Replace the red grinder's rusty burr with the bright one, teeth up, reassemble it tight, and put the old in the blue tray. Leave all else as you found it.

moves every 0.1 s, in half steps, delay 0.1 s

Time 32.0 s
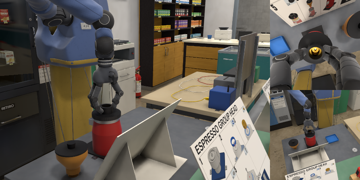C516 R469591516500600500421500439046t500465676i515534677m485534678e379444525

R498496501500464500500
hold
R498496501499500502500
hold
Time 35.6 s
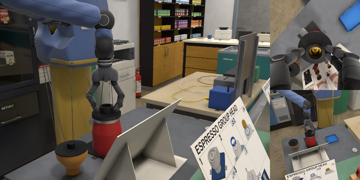C516 R469591516500600500600500509066t500455676i515543678m485543678e366473518

R499498504500592500500
R501496504500592500500e496510499
R499498504500566500500
R501496502500526500500
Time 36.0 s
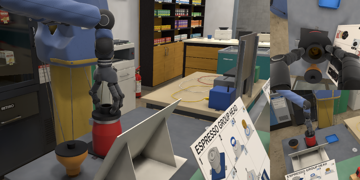C516 R469591516500600500581500442066t500455676i515543678m485543678e366476518

hold
hold
Rt500501500i500499500m500498500
Rt500505500i500495500m500495500e504490501
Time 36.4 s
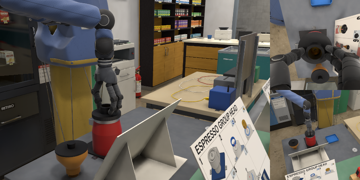C516 R469591516500600500574500433066t500455676i515543678m485543678e366476518

Re508482502
Rt500505500i500495500m500495500
R499496504t500504500i500495500m500495500e506492502
Rt500504500i500495500m500495500e502498501
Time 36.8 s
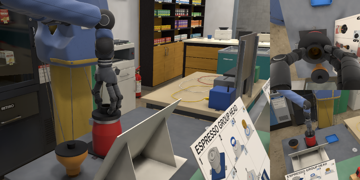C516 R469591516500600500574500433056t500460676i515538678m485538678e366473518

Rt500500501i500495500m500495500
Ri500495500m500499500
Rt500508498i500495499m500494498
R499498504500494500500t500527491i500482495m500481494
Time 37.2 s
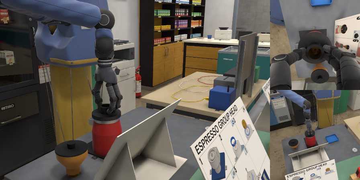C516 R469591516500600500574500433051t500461677i515534678m485535678e367472518

R499498504500462500500t500542483i500470490m500469489
R499496504500426500500t500545480i500466488m500465488e506490502
R499496502500410500500i500465487m500464487
R501496502500406500500e508486502
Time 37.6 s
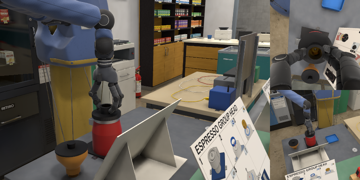C516 R469591516500600500594500465047t500464676i515533677m485533677e367471518

R501496502500406500500
R501496502500404500500
R499496502500404500500e508486502
R499496502500406500500
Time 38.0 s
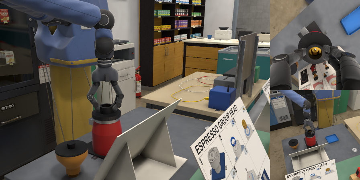C516 R469591516500600500590500544047t500464676i515533677m485533677e368467519

R501496504500410500500e504504499
R501496504500412500500
R501496504500410500500e504492501
R501496504500406500500
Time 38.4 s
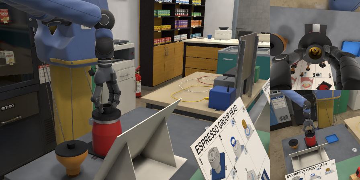C516 R469591516500600500550500587047t500464676i515533677m485533677e368467519

R501496504500402500500e508486502
R499496504500402500500
R499496504501402498500e505484503
R499496504501402498500
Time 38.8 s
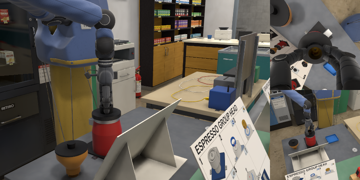C516 R469591516500600500470500595047t500464676i515533677m485533677e370462520

R499496504500402500500
R499496504500404500500e507482504
R499496504500404500500
R499496504500402500500
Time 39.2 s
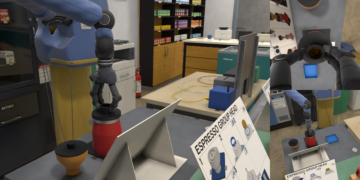C516 R469591516500600500418500558047t500464676i515533677m485533677e371458521

R499496504500402500500e509484505
R499496502500404500500
R499496502500404500500e511482505
R499496502500402500500
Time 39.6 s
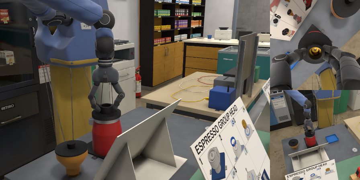C516 R469591516500600500402500479047t500464676i515533677m485533677e374453522

R499496502500402500500e513480506
R499496502500402500500
R499496502500412500500
R499496502500448500500e507488504
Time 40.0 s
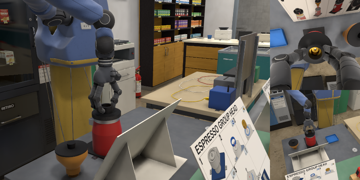C516 R469591516500600500441500420047t500464676i515533677m485533677e376448524

hold
hold
Rt500542482i500467488m500466488
R499496502500500500500t500521494i500483496m500483496e495514495
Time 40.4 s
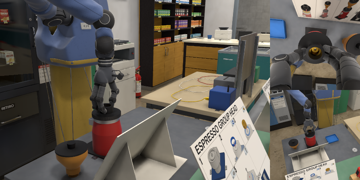C516 R469591516500600500447500415047t500464676i515533677m485533677e377447524

Rt500499500i500500501m500500501e492524492
Rt500498500i500501500m500501500
Rt500498500i500503500m500503500e489524493
Rt500498500i500504500m500504500e488530491
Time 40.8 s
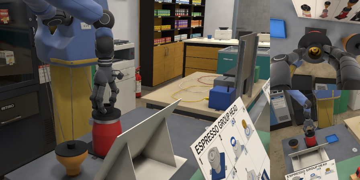C516 R469591516500600500447499415052t500460676i515535678m485535678e376449523

R501498504500508500500t500494500i500508500m500508500e484534490
R501496502500538500500t500493500i500507500m500507500e487542488
R499498502500572500500t500496501
R499498502500588500500
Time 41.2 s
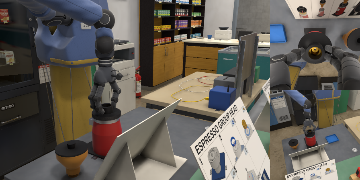C516 R469591516500600500431500427065t500455676i515542678m485542678e373456521

R499498504500594500500e495522495
R501496502500596500500t500501500
R501496502500598500500
R499498502499598502500e497522495
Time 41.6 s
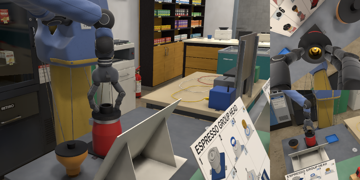C516 R469591516500600500400500500066t500455677i515543678m485543678e370462520

R499496502499598502500
R501498504499596502500e499520496
R501498504498596499500
R499496502498592499500e497520497
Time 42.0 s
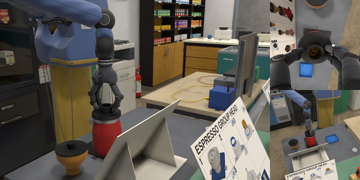C516 R469591516500600500426500567066t500455677i515543678m485543678e369466519

R499496502500588500500e501514498
R501498502500588500500e504504499
R501498504500592500500
R499496504500596500500e499516498
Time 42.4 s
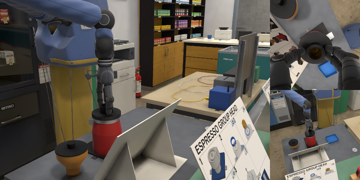C516 R469591516500600500477500597066t500455677i515543678m485543678e368467519

R497496503499598502500
R499496502499598502500e499516498
R499498502500596500500
R499496502500594500500
